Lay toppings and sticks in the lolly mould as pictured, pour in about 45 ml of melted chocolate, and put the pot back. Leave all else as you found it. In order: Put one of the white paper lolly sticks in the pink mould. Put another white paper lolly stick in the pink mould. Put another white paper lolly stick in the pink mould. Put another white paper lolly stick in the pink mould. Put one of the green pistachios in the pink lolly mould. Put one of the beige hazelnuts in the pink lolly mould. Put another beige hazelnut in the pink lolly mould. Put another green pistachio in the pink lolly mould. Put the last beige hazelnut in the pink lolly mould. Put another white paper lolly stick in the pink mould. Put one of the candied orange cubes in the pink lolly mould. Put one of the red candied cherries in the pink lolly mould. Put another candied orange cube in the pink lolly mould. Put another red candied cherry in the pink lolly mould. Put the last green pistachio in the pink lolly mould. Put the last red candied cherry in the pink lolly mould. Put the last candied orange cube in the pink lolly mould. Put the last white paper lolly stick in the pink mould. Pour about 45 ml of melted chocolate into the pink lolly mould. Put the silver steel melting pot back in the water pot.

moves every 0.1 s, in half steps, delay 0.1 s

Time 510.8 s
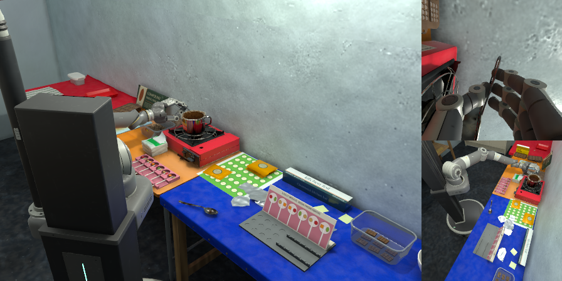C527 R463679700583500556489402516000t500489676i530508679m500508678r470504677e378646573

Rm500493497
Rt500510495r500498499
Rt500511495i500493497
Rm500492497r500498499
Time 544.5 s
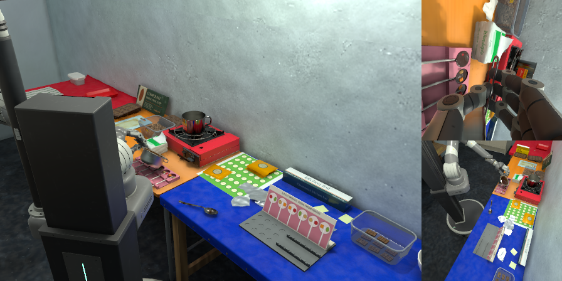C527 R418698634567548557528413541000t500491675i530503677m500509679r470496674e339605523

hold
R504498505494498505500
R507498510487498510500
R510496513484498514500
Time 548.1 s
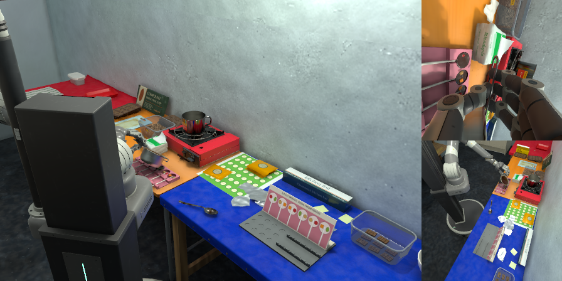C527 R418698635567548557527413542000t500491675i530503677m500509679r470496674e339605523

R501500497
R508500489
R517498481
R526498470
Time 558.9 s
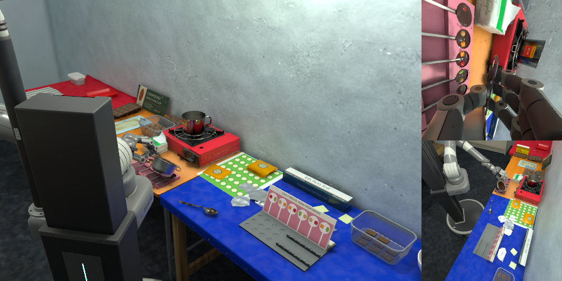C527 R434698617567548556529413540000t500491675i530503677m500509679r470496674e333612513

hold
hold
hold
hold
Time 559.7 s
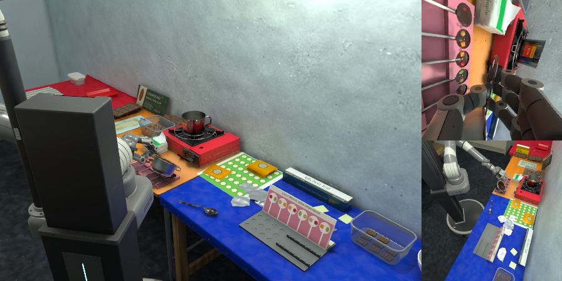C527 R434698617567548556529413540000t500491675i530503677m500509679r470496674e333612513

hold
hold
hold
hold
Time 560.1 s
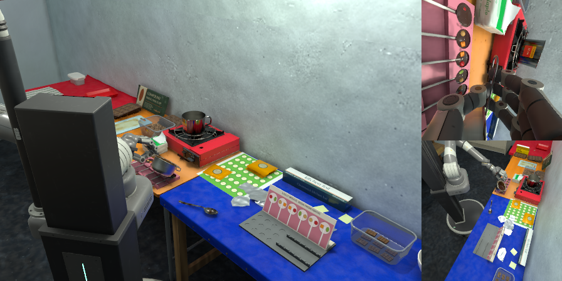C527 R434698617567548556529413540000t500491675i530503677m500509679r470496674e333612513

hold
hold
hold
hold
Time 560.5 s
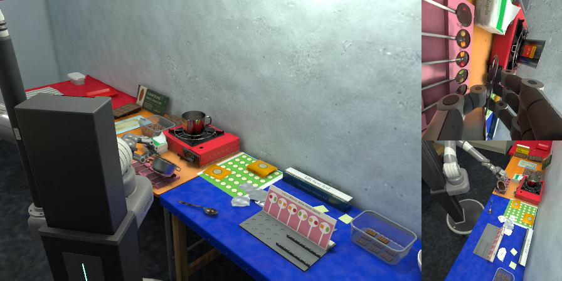C527 R434698617567548556529413540000t500491675i530503677m500509679r470496674e333612513

hold
hold
hold
hold
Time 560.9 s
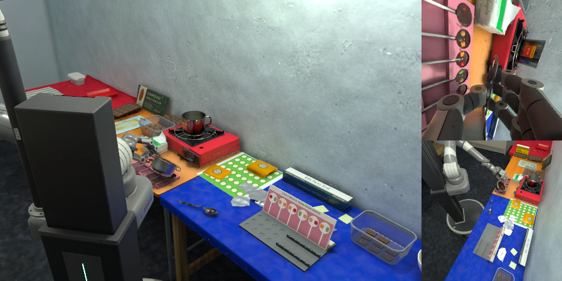C527 R434698617567548556529413540000t500491675i530503677m500509679r470496674e333612513

hold
R504498505491500509500
R510496511485500516500
R512496516482500517500
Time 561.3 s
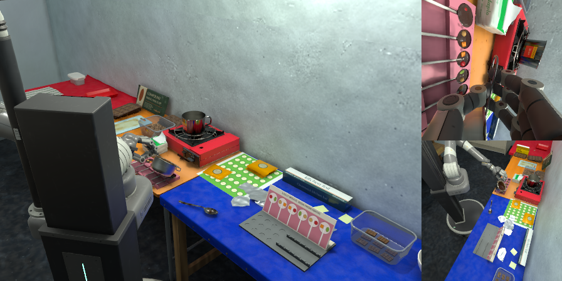C527 R434698617566551555531415542000t500491675i530503677m500509679r470496674e335608516

R509496515482500517500
R511496515482500517500
R514496511483500517500
R509496509489500514500r500497498e589424538
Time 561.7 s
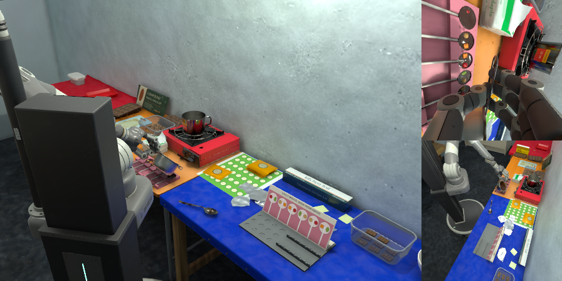C527 R436698620558566547542426552000t500491675i530503677m500509679r470496674e352585529

R506496504491500509500
hold
hold
hold
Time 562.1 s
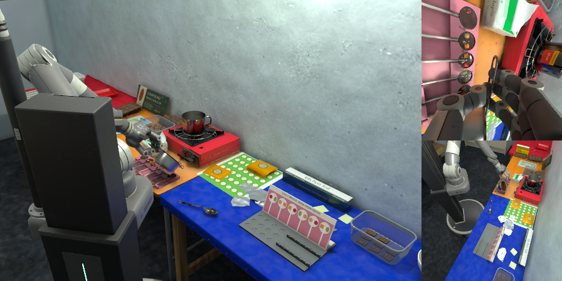C527 R438697622553573543547432557000t500491675i530502677m500509679r470496674e365574535

hold
R500498500498500501500
hold
hold
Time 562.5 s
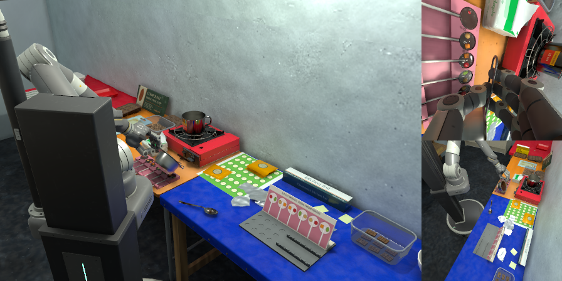C527 R437697622553573543547433557000t500491675i530502677m500509679r470496674e366574535

hold
hold
hold
hold
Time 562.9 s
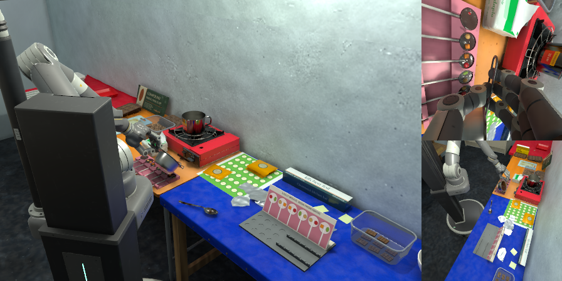C527 R437697622553573543548433557000t500491675i530502677m500509679r470496674e366573535

hold
hold
R501500497501500497500
R497502495504500494500
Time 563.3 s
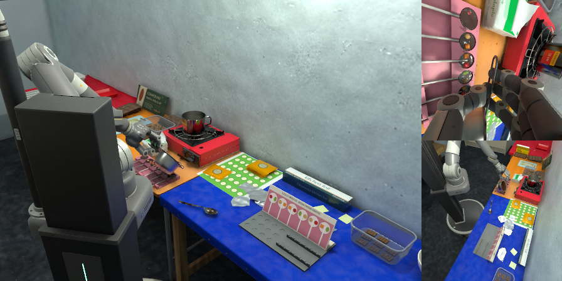C527 R437697622553573543548433557000t500491675i530502677m500509679r470496674e366573535

R489502492508500489500
R489500490512500483500
R489500490514500482500
R489500490514500482500
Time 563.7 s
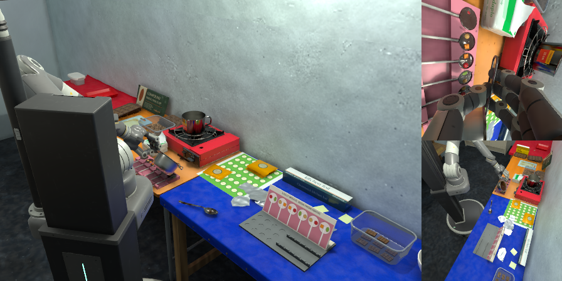C527 R436697620558567547542426552000t500491675i530503677m500509679r470496674e353584529

R490502489512500483500
R490502489512500483500
R490504489512500483500
R493502494508500489500
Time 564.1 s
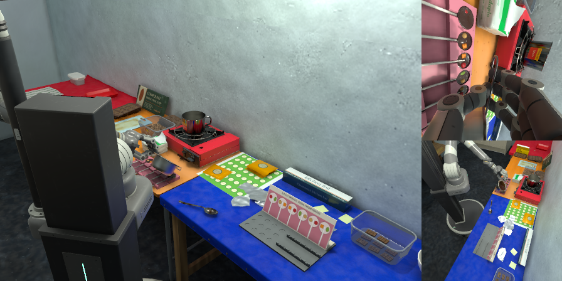C527 R434698618565554554533417544000t500491675i530503677m500509679r470496674e338603518

hold
R502500499499500498500
hold
hold
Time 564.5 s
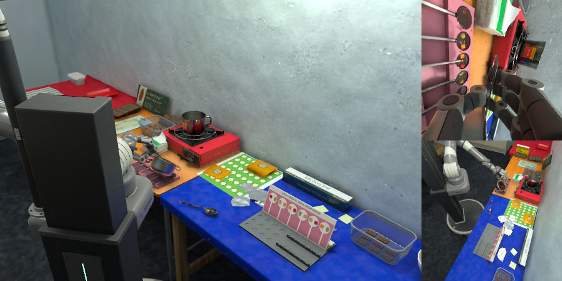C527 R433698618567549556529413540000t500491675i530503677m500509679r470496674e334611514

R500498500
hold
hold
hold
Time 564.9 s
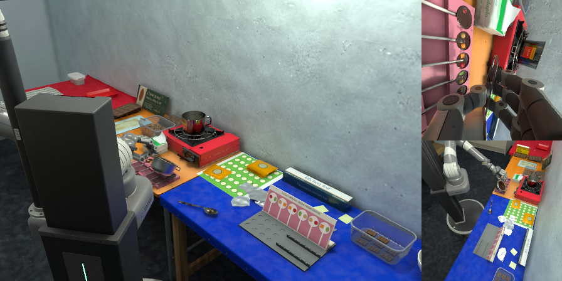C527 R433698618567549556529413540000t500491675i530503677m500509679r470496674e334611514

hold
hold
hold
hold
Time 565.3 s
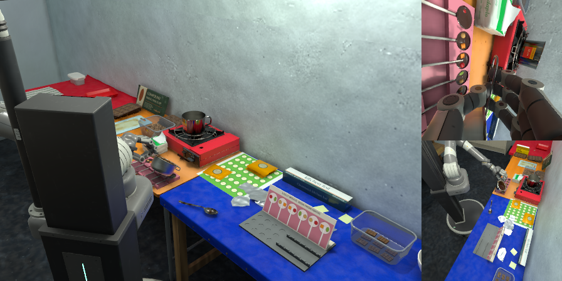C527 R433698618567549556529413540000t500491675i530503677m500509679r470496674e334611514

hold
hold
hold
hold
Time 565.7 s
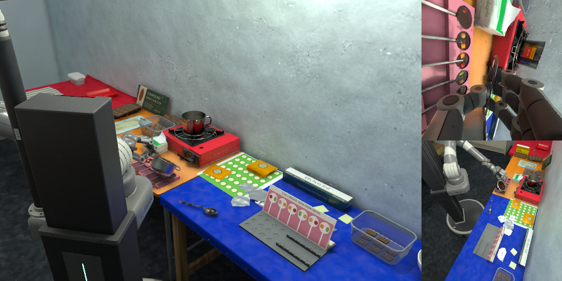C527 R433698618567549556529413540000t500491675i530503677m500509679r470496674e334611514

hold
hold
hold
hold
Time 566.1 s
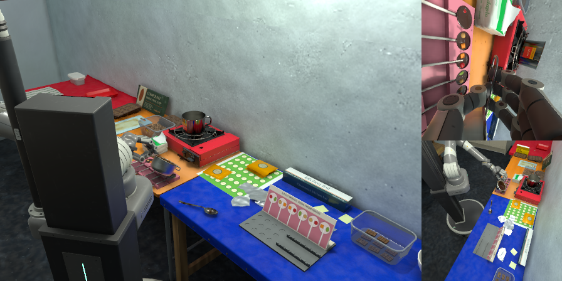C527 R433698618567549556529413540000t500491675i530503677m500509679r470496674e334611514

hold
hold
hold
hold
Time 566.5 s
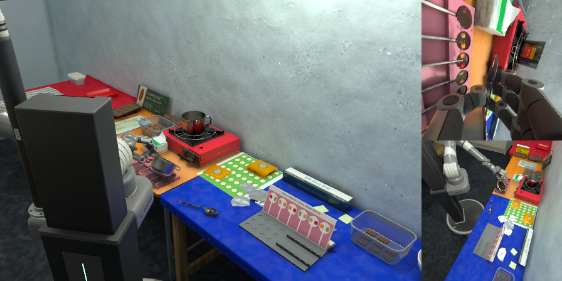C527 R433698618567549556529413540000t500491675i530503677m500509679r470496674e334611514

hold
hold
hold
hold
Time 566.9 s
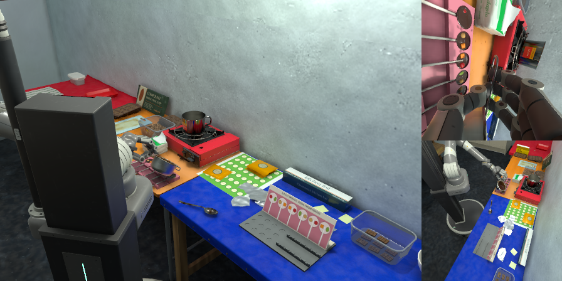C527 R433698618567549556529413540000t500491675i530503677m500509679r470496674e334611514

hold
hold
hold
hold
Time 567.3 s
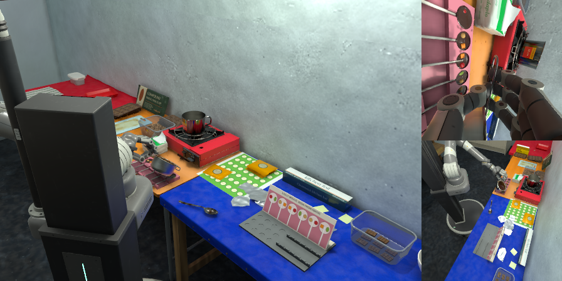C527 R433698618567549556529413540000t500491675i530503677m500509679r470496674e334611514

hold
hold
hold
hold
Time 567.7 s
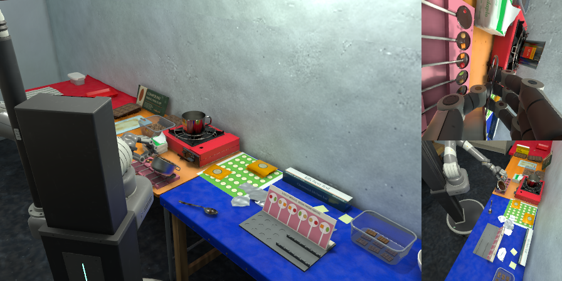C527 R433698618567549556529413540000t500491675i530503677m500509679r470496674e334611514

R500488500501500497500i500492497
R500476500504502494500
R501462502506502490500
R503452507507502488500i500492496
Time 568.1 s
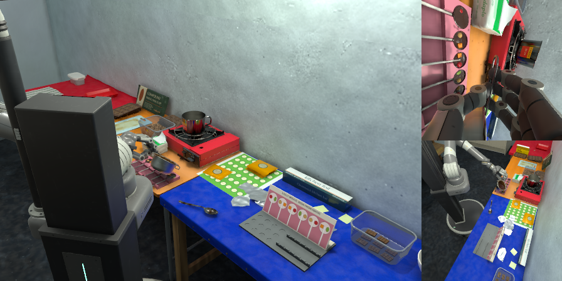C527 R433695618568547556528412539000t500491675i530503677m500509679r470496674e334611513

R506450517507502488500
R510454531507502488500
R517458545508504485500
R522462556510504484500e502536537
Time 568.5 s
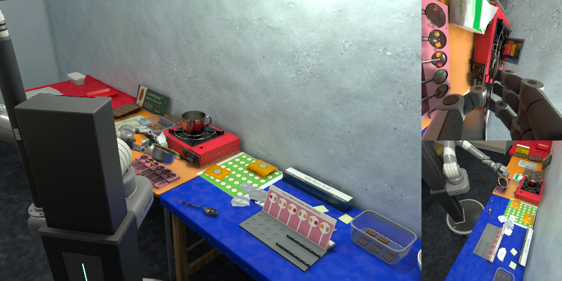C527 R434684622573537558521408533000t500491675i530503677m500509679r470496674e333612511

R523464564510502484500e505538544
R524466566509502487500
R525466568507502488500
R525464568507500488500i500491496r500499500
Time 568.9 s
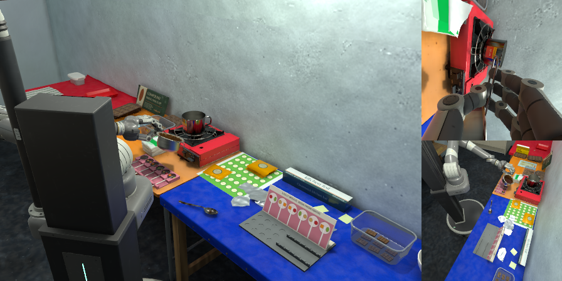C527 R439676635578525558512404525000t500491675i530503677m500509679r470496674e334619521

R524466566509500487500
R524466566509502487500r500498499
R525466568509502487500
R526466570509500487500
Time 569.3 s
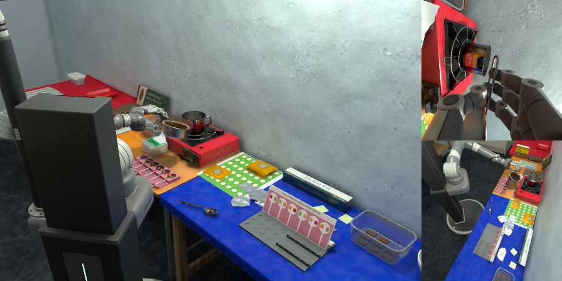C527 R445668651580514558504402518000t500491675i530503677m500509679r470496674e338626532

R526468570508500485500
R526472570508502485500
R527478571507502488500e541532558
R526482574508500489500e549524561
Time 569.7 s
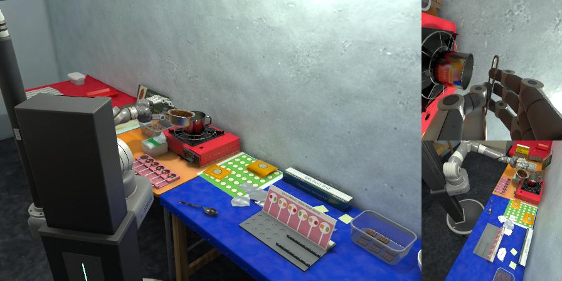C527 R451661666582502557494401511000t500491675i530503677m500509679r470496674e345633545

R528490573506500490500e551528558
R527496576506500489500e559536559
R527500576506500489500
R527498571506500490500
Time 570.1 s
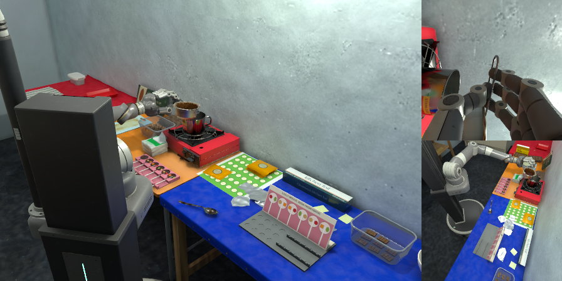C527 R457659683583492555487401506000t500491675i530503677m500509679r470496674e358639559

R522500560505500491500
R518500551503498492500
R513498536504498494500
R509498524
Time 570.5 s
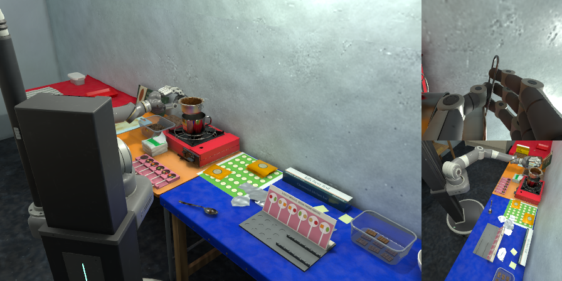C527 R462658697583485554481402501000t500491675i530503678m500509679r470496674e372645569

hold
R502498504499498498500
hold
R500500500499500498500
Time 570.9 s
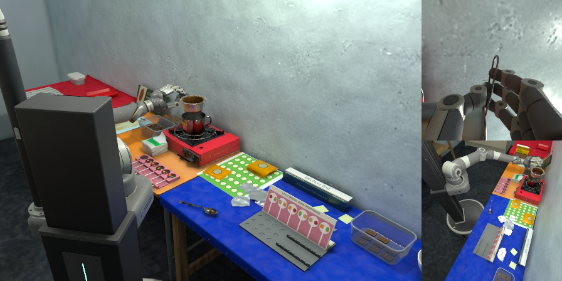C527 R463658700582483554480402500000t500492675i530503678m500509679r470496674e376647571

hold
hold
R502512499
R501524497
